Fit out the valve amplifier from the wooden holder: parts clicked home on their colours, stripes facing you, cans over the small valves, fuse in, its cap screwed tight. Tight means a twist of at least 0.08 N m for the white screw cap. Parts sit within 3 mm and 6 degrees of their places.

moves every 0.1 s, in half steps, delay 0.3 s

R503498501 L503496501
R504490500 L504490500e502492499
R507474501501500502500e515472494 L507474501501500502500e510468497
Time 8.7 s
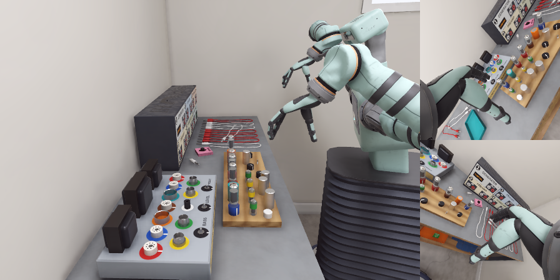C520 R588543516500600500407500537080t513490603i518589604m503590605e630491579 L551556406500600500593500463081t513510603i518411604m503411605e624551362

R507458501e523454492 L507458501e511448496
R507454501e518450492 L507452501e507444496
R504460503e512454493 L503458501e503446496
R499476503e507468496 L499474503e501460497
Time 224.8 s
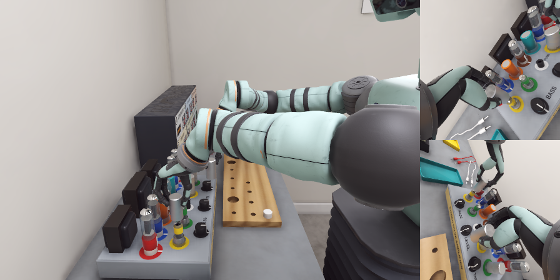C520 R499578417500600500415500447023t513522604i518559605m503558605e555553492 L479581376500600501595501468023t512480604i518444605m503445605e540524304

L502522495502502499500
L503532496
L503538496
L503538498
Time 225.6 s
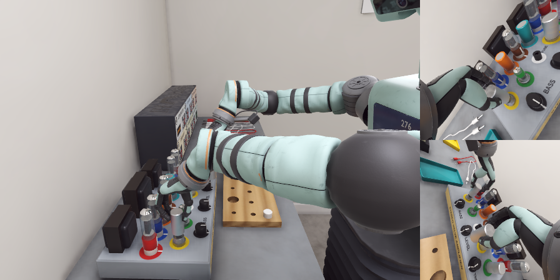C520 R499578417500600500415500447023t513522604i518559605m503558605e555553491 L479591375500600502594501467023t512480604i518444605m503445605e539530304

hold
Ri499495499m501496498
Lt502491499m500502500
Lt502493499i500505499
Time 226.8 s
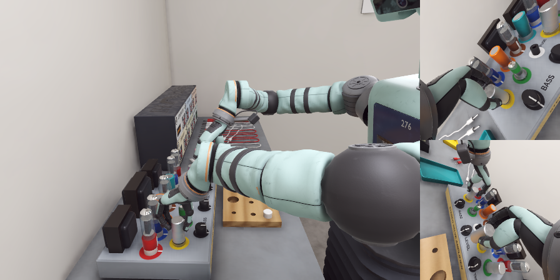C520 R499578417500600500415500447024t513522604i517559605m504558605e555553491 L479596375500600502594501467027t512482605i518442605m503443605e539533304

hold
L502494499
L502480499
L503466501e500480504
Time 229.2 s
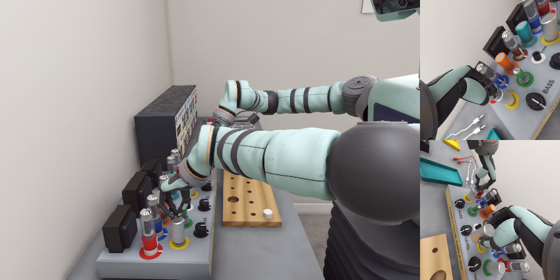C520 R499578417500600500415500447024t513522604i517559605m504558605e555553491 L480589375500600500594500467000t513464602i518454604m503453604e539528304

L501530497t499507502i500496502m500497502
Lt499508503i500495502m500497502
Lt499509503i500494502m500496502
L501526497t499510503
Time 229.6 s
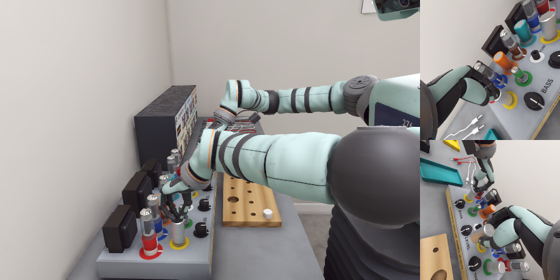C520 R500577417500600500415500447024t513522604i517559605m504558605e555553491 L480591375499600501594501467000t513465603i518454604m503453604e539529305

L501514497t500511503i501493502m500495502
L501502497t500512504i501492503m500495503
L501500497t500513504
Lt499512503i500493502m500495502
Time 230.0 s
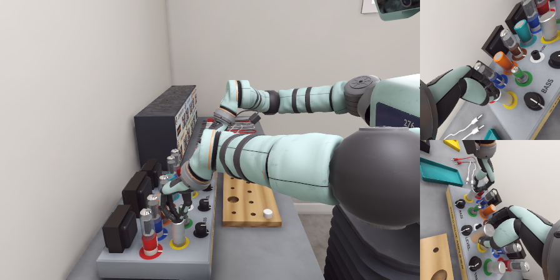C520 R500578417500600500415500447024t513522604i517559605m504558605e555553491 L480591375499600501594501467000t513465603i517454604m503453604e539530305

Lt499511502i500497501
Rt499506499i500496499 Lt499511501i500503499m500497501
L503498498t499512501i500503499m500497501
L505476497t500505499i500497499m501492501
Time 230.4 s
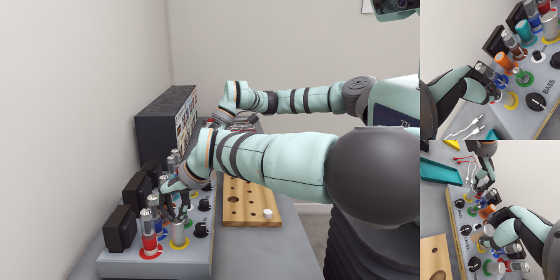C520 R499578417500600500415500447024t513522604i517559605m504558605e555553491 L479590375500600501594500467007t513469605i518448607m503451606e539529304

R498496497 L510452490500496500500t500505498i500490499m501485499
R484492475 L533450465500490500500t501505499i500488500m500489499
R468488451501502502500 L557460441500484500500m499495499
R451484429501504502500t500507498 L568474425500480500500i500496500
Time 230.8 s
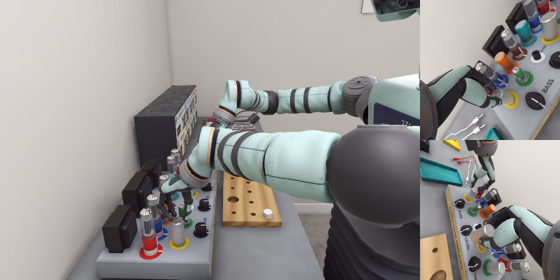C520 R499578417500600500415500447024t512522605i518558605m504558605e555553491 L480590375500600500594500467019t512480606i518449606m504447606e539528304

R440482417499506503500t501508498i500496499m500497499 L571484422500478500500m500501500
R441492418500506504500i500495499 L571490422501476497500
R448502431500504504500 L568490428501478497500e552474446
R470522457 L558488443499482498500e544480460
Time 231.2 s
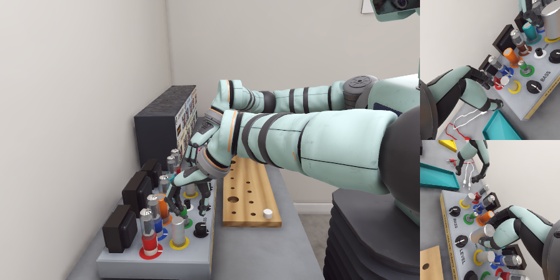C520 R494576410500600501414500448024t512522605i518558605m504558605e549552481 L488580366499600500597501476036t513485605i518437606m504435606e547520293

R492538486 L544490460497488499500
R501526502 L523494480497494499500
R502508503
hold
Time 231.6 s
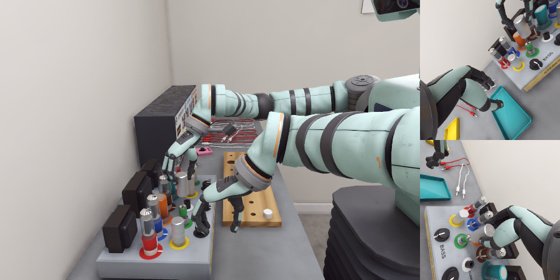C520 R481577393499600501413500451023t512522604i518558605m503558605e543551464 L504578348499600501600501493037t513485605i518437606m504436606e558516280

hold
R500502500497502499500
R499506503495502498500
R501516502
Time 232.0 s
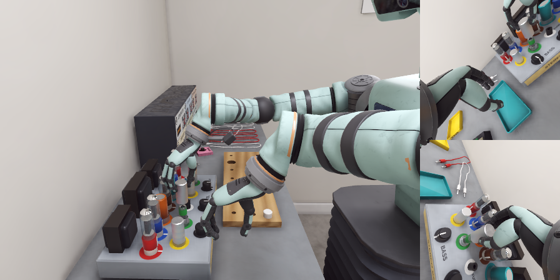C520 R481581393498600501413499451023t512522604i518558605m503558605e543553464 L507578346499600500600501496037t513485605i518437606m504436606e560515278

R501528502
R501536502 L503498501
R503536501
R504532503
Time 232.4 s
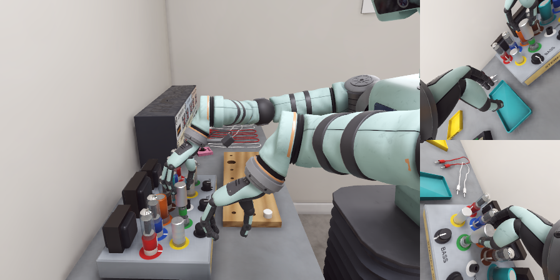C520 R480584393499600499412498452023t512522604i518558605m503558605e543555464 L507578346499600500600501496037t513485605i518437606m504436606e560515278

R504528503
R503524501
R503516501
R503508501
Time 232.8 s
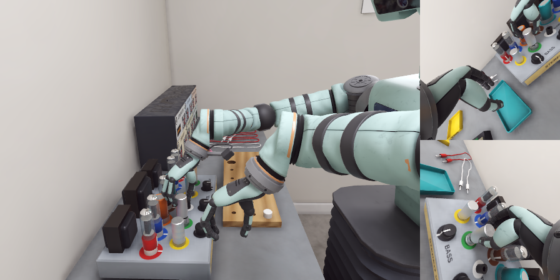C520 R480592393499600499412498452023t512522604i518558605m503558605e544560464 L507578345499600500600501496037t513485605i518437606m504436606e561515278

hold
hold
hold
Rt501504500i500498500m500499500
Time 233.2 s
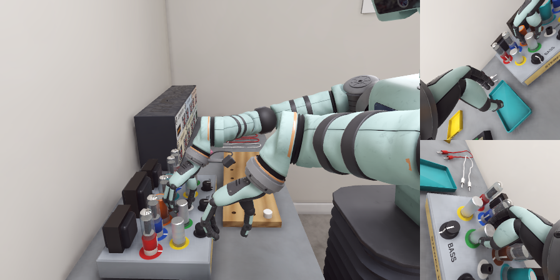C520 R480596393499600498412498452023t512522604i518558605m504557605e545562464 L507578346499600500600501496037t513485605i518437606m504436606e561515278

Rt500501500i500501500m500500501
Rt500499500m500501500
Rt500499500i500502500m500502500
Rt500498500i500502500m500503500
Rt500497500i500503500m500503500
Rt500495500i500504500m500505500
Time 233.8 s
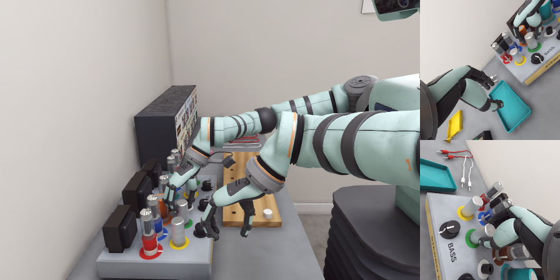C520 R480596393499600498412498452025t512520605i518559605m503558605e545562464 L507578346499600500600501496037t513485605i518437606m504436606e560515278

hold
hold
hold
hold
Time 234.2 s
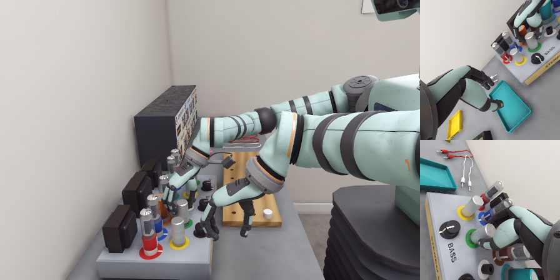C520 R480596393499600499412498452032t512517605i518562605m503562605e545562464 L507578345499600500600501496037t513485605i518437606m504436606e561515278

hold
R503488501
R503472501
R503462501
R504464500502500499500
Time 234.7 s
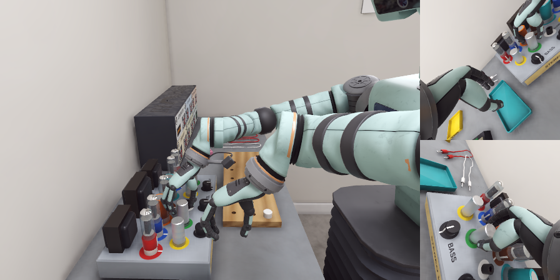C520 R480596393499600499412498452037t512515605i518564605m503564605e545562464 L507578346499600500600501496037t513485605i518437606m504436606e561515278

R504476500503500498500
R503486501
hold
hold
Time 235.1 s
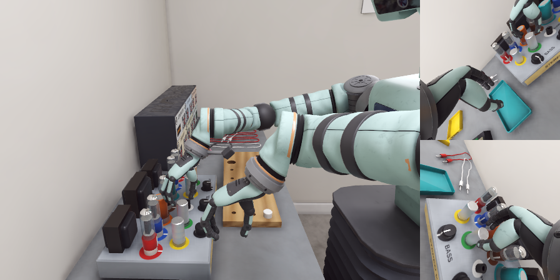C520 R481590393499600499412499452037t512515605i518564605m503564605e544559464 L507578346499600500600501496037t513485605i518437606m504436606e561515278

R503498501t501507500i500495500m500495500
Rt501513500i500489500m500489500
Rt500513500i500488500m500488500
Rt500502499i500495500m500496500
Rt501512496i499492497m500496498
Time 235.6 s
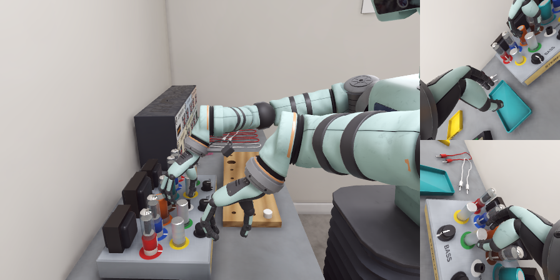C520 R480589393500600500412500452034t512516605i518563605m503563605e544558464 L507578346499600500600501496037t513485605i518437606m504436606e561515278

Rt500502500i500498500m500498500
Ri500497501m500496501
Rt500498501i500500501m500499501
Rt502516494i499489496m500494498
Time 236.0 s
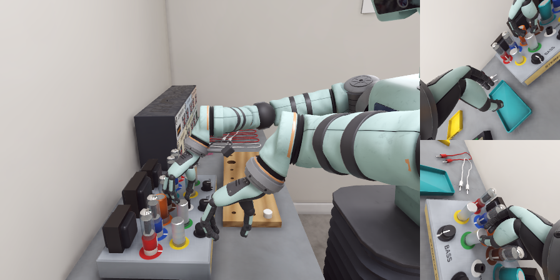C520 R481589393500600500412500452015t513526604i518553605m503554605e544558464 L507578345499600500600501496037t513485605i518437606m504436606e561515278

Rt500501500i500499500m500499500
R503502501t500508497i500494498m500496498
R503510501t500507497i500494498m500497499
R501518502t499495502i500503501m500501501
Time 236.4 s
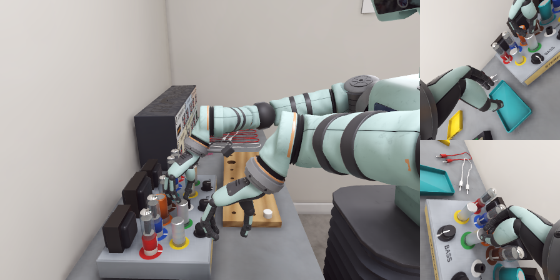C520 R481589393500600500412500452004t513532603i517547604m503550605e544558464 L507578346499600500600501496037t513485605i518437606m504436606e561515278

R502524503
R502530503i500507502m500504502
R500530504t500491503m500505503
Rt500489503i501508502
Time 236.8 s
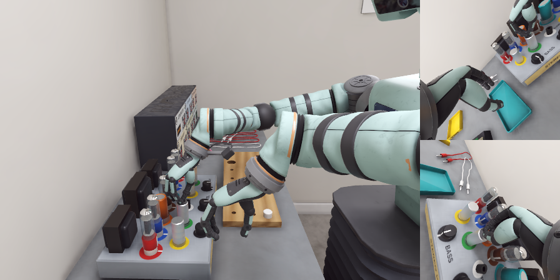C520 R480590392499600500412499452000t513536602i517544603m503546603e544559463 L507578345499600500600501496037t513485605i518437606m504436606e561515278

R499530503t500488504i501508503m500505503
R501522502t500486504i501509503
R501508502t500485504m500506503
R501502502t500483504i501510503m500507503
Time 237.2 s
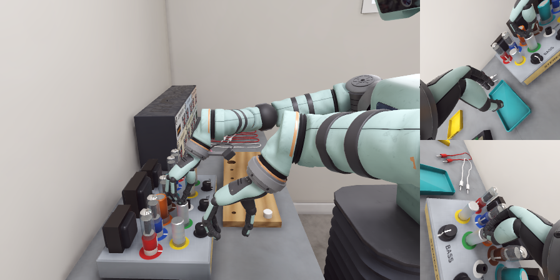C520 R481591393498600499412498452000t513537602i517545603m504547604e544559463 L507578346499600500600501496037t513485605i518437606m504436606e560515278

R501502502t500483503i500510503m500507503
Rt500485503
Ri500498500
Rt500488502i500494499
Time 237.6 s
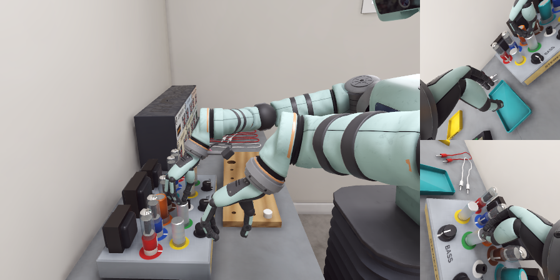C520 R480590392500600500412499452004t513532604i518549605m504549605e544559463 L507578346499600500600501496037t513485605i518437606m504436606e560516278

R506490506500498500500t500494500i500498499m500508502
R507464512t500503499i500501499
R518452533500494500500t500506498m500503499
R539462566500488500500m500497498
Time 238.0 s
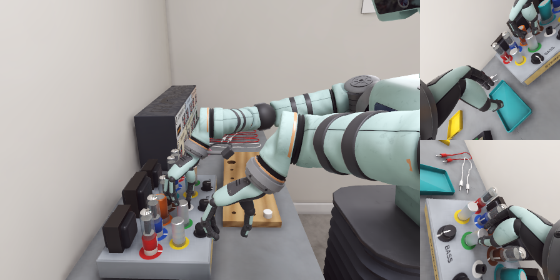C520 R480590392499600500412499452020t513520606i518553607m504552606e544559463 L507578345499600500600501496037t513485605i518437606m504436606e560515278

R550476586500482500500t500504499
R555484595500480500500m500497499
R555488595499482498500
R552490594501482497500
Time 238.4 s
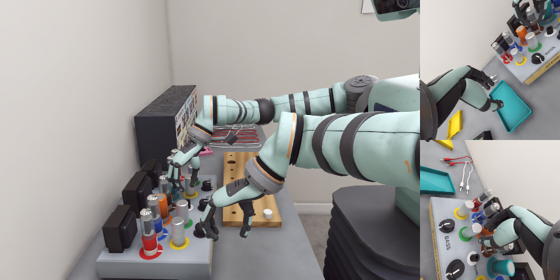C520 R484583400499600500415499448019t513523605i518553606m504557606e546556472 L507578345499600500600501496037t513485605i518437606m504436606e561515278

R552490594502480499500
R554490593502480499500
R554488593501482497500
R551488593501482497500e570492560
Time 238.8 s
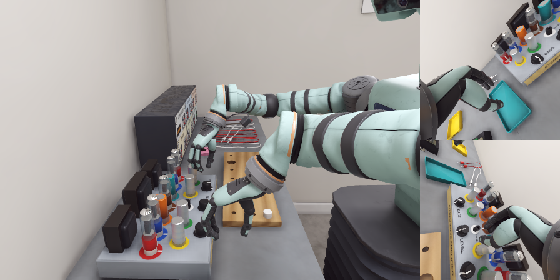C520 R496580421499600499423499436016t513525604i518554606m504554605e557556493 L507578346499600500600501496037t513485605i518437606m504436606e561515278

R547490581499484498500
R538492564499486498500
R525494541502490499500
R511496517502496499500
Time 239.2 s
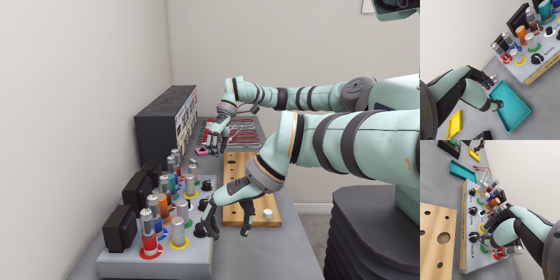C520 R506579439499600500432499427016t513525604i518554606m504554605e572554509 L507578346499600500600501496037t513485605i518437606m504436606e561515278

hold
hold
R502498499 Li500498500m500501499
Lt500506500i499492501m500509496
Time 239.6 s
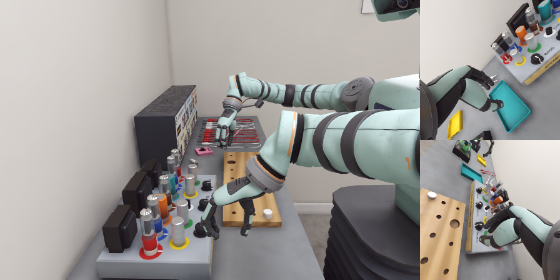C520 R512578451499600499439499421016t513525604i518554606m504554605e581552514 L507578346499600500600501496037t513485605i518437606m504436606e560515278

Lt500515501i497483501m500519483
Lt500521499i496479499m501524468
Lt500519498i496483497m502517464
Lm501508478
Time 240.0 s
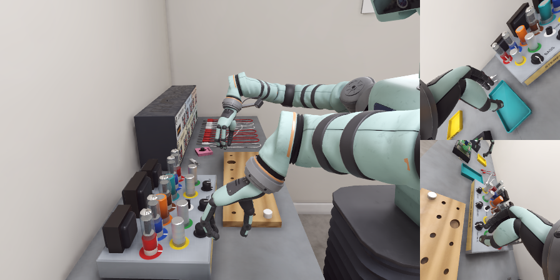C520 R512578451500600500439500421016t513525604i518554606m504554605e581552514 L507578346499600500600501496038t513486605i518434606m504439604e560515278

hold
Lm500500496
hold
Rt499499500i499502500m500499500
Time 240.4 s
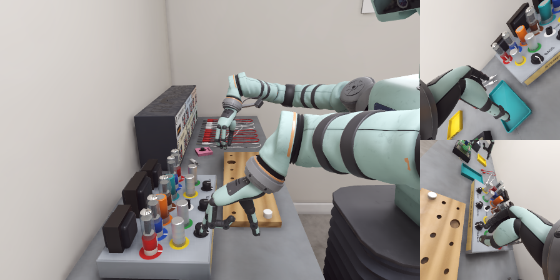C520 R512578451500600500438500421016t513525604i518554606m504554605e581552514 L507578346499600500600501496059t513508604i513412604m505463567e560515278

Rt499492502i499510502m500493495 Lm500500499
Rt499479502i497523502m501484480
Rt500470499i496530498m501484467
Rt501473497i496524496m502491466
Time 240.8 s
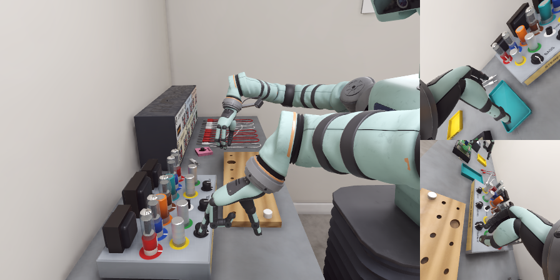C520 R512578451500600500439500421016t513525604i518554606m504554605e581552514 L507578346499600500600501496061t513510603i513411604m505463563e560515278

Rm501498480
Rm500499492
Rm500500496
Rm500501497
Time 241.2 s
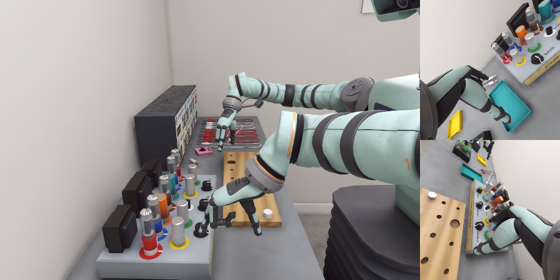C520 R512578451500600500439500421049t512498605i514583606m505536573e581552514 L507578346499600500600501496061t513510603i513411604m505463563e560515278

Rt500499500 B498498500
B492491500
B484481500
L509492509500500500500 B476471500
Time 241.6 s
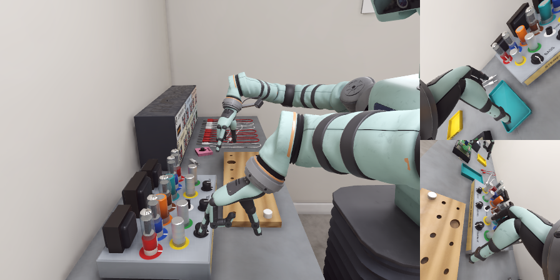C520 R512578451500600500439500421060t513490603i513589604m505536563e581552514 L507578346499600500600501496061t513510603i513411604m505463563e560515278

B470463500
B465457501
B462454501
B461453500
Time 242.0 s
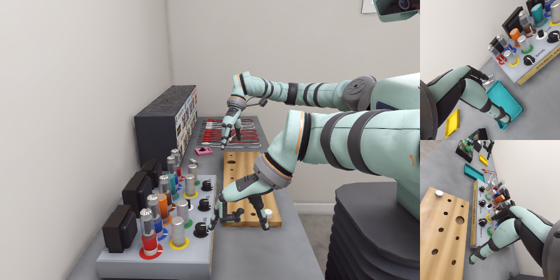C520 R518578457500600500439500421061t513489603i513589604m505537562e588552522 L513578352500600501600500496061t513510603i513411604m505463563e567515285

B461454500
L501498497 B464457500
B469463500
B475470500
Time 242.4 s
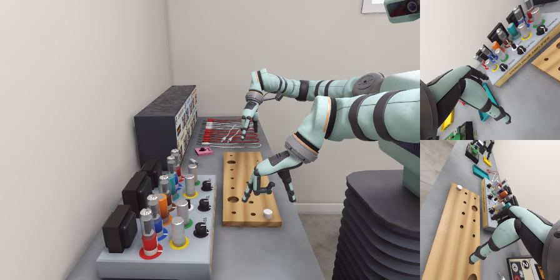C520 R537578477500600500439499421061t513489603i513589604m505537562e605552541 L531578372500600501600500496061t513510603i513411604m505463563e585515304

B482479500
B491489500
hold
hold
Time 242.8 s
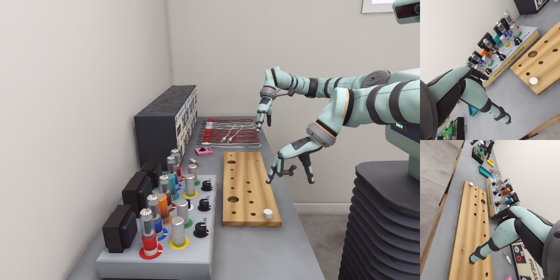C520 R552578494499600499439499421061t513489603i513589604m505537562e619552556 L547577389500600500600500496061t513510603i513411604m505463563e600515320

hold
hold
hold
hold
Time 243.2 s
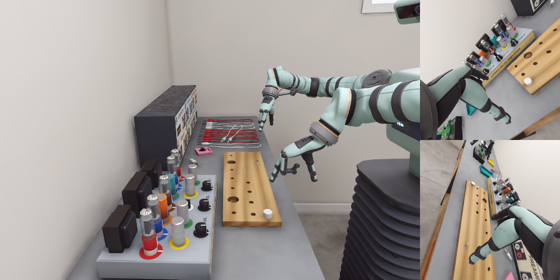C520 R553578495500600500439500421061t513489603i513589604m505537562e621552559 L548578390500600501600500496061t513510603i513411604m505463563e602516323

hold
hold
L495514507500492500500t500493501i500503501
L491530521500482500500t500488501i500508501
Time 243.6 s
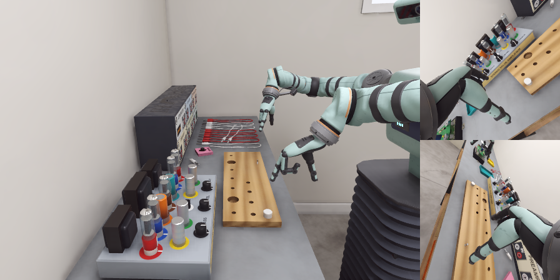C520 R554578496500600500439499421061t513489603i513589604m505537562e622552559 L549577391500600501600500496061t513510603i513411604m505463563e602515323

L486542533500474500500t500485501i500511502
L480552538500468500500t500488500i500512500
L479558541500466500500t500488500i500512500
L481556540501468502500t500493500i500511500
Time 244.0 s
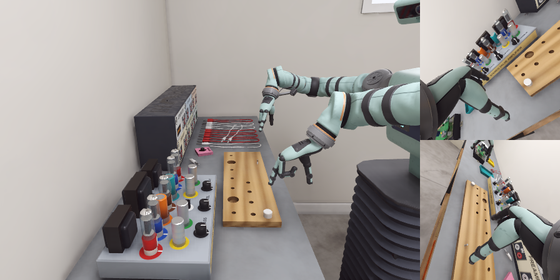C520 R554578495500600500439500421061t513489603i513589604m505537562e622552559 L547581393500600500600500503053t513504604i513415605m505463563e598516326

L482554537499468503500t500493500
L483552535498468501500i500505500
L486542528500474500500t500498500i500504500
L491528521501482502500t500499500i500504500
